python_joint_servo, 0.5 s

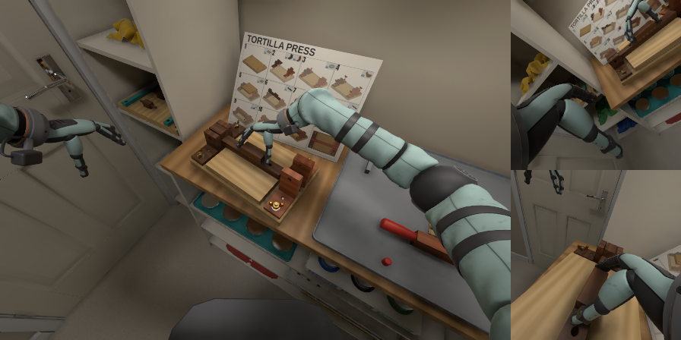R joints 66 33 -48 79 110 -71 22, 531 12 86, -35 32 -88, 63 77 3, 81, tips 13 -8 104, 20 89 104, 5 89 105. L joints 53 110 -47 127 104 -49 34, 433 338 178, 1 0 -100, -93 36 -1, 81, tips 13 10 103, 20 -88 105, 5 -90 105. Torso joints 240. Base. Camera 141 2 508, 61 1 -79, 1 -100 0
right.servo_j([1.159, 0.584, -0.836, 1.386, 1.925, -1.231, 0.391])
right.gripper.move(0.081)
right.move_thumb(0.013, -0.008, 0.104)
right.move_index(0.020, 0.089, 0.104)
right.move_middle(0.005, 0.089, 0.105)
left.servo_j([0.923, 1.918, -0.817, 2.209, 1.823, -0.851, 0.593])
left.gripper.move(0.081)
left.move_thumb(0.013, 0.010, 0.103)
left.move_index(0.020, -0.088, 0.105)
left.move_middle(0.005, -0.090, 0.105)
torso.move(0.240)
base.move(0.000, 0.000, 0.000)

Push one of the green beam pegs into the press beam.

right.servo_j([1.199, 0.616, -0.831, 1.424, 1.953, -1.259, 0.455])
right.gripper.move(0.078)
right.move_thumb(0.013, -0.003, 0.105)
right.move_index(0.020, 0.083, 0.106)
right.move_middle(0.006, 0.087, 0.105)
left.servo_j([0.923, 1.919, -0.817, 2.210, 1.823, -0.851, 0.593])
left.move_thumb(0.013, 0.010, 0.104)
left.move_index(0.019, -0.089, 0.104)
left.move_middle(0.005, -0.089, 0.105)
